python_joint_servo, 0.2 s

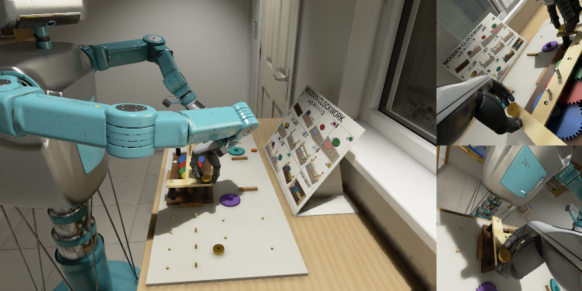R joints 93 24 -98 63 128 -88 -105, 488 -133 95, 0 1 -100, -77 64 0, 37, tips 15 21 125, 24 72 126, 7 73 125. L joints 101 45 -109 119 49 -57 70, 485 137 95, -1 0 -100, -94 34 1, 37, tips 15 -21 124, 24 -73 126, 6 -73 125. Torso joints 322. Base. Camera 480 -863 564, 5 89 -45, 100 -6 -1
right.servo_j([1.618, 0.426, -1.710, 1.104, 2.227, -1.544, -1.840])
right.gripper.move(0.037)
right.move_thumb(0.015, 0.021, 0.125)
right.move_index(0.024, 0.072, 0.126)
right.move_middle(0.007, 0.073, 0.125)
left.servo_j([1.762, 0.787, -1.911, 2.079, 0.858, -0.988, 1.220])
left.gripper.move(0.037)
left.move_thumb(0.015, -0.021, 0.124)
left.move_index(0.024, -0.073, 0.126)
left.move_middle(0.006, -0.073, 0.125)
torso.move(0.322)
base.move(0.000, 0.000, 0.000)

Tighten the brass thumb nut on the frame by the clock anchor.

right.servo_j([1.633, 0.249, -1.751, 0.920, 2.143, -1.800, -2.242])
right.move_thumb(0.015, 0.020, 0.125)
left.servo_j([1.719, 0.656, -1.856, 2.085, 0.802, -1.370, 1.718])
torso.move(0.321)
